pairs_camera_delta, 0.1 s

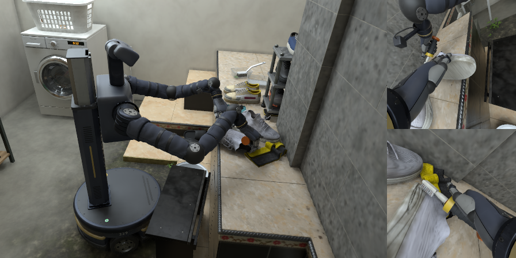R 290 92 1469, -4 84 54, 95 19 -24, 0, tips 65 96 78, 21 41 88, 5 38 83, -11 38 76, -29 41 67. L 139 -34 1607, -5 89 45, -46 -42 78, 30, tips 55 -104 74, 26 -144 96, 4 -154 102, -18 -145 97, -40 -123 85. Base. Camera 1564, 6 -85 -53

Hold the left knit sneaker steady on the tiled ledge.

R: position x=-8 y=+2 z=+3 rotation rx=-0.2 ry=+3.1 rz=-5.9 thumb thumb_x=-1 thumb_y=-1 thumb_z=+2 index index_x=+0 index_y=+0 index_z=-4 middle middle_x=+0 middle_y=+0 middle_z=-4 ring ring_x=+0 ring_y=+1 ring_z=-2 little little_x=+0 little_y=-1 little_z=-2 | L: position x=-2 y=+6 z=+5 rotation rx=+1.8 ry=-0.8 rz=+1.7 grip=-2 thumb thumb_x=+0 thumb_y=+0 thumb_z=+0 index index_x=+0 index_y=+0 index_z=+1 middle middle_x=+0 middle_y=+4 middle_z=+4 ring ring_x=+1 ring_y=+7 ring_z=+8 little little_x=+0 little_y=+0 little_z=+0 | base forward=+0 left=+0 turn_left=+0.0
